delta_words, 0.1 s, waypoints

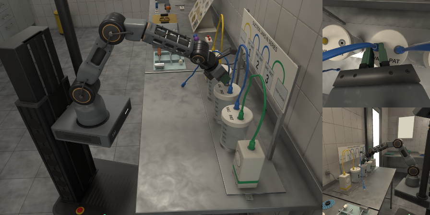R 247 590 961, 63 76 17, 27 -1 -96, 15. Base. Camera 795, -3 61 79, 100 5 0

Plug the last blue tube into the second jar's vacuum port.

R down 15 tipaway 0 close 15 B500500500
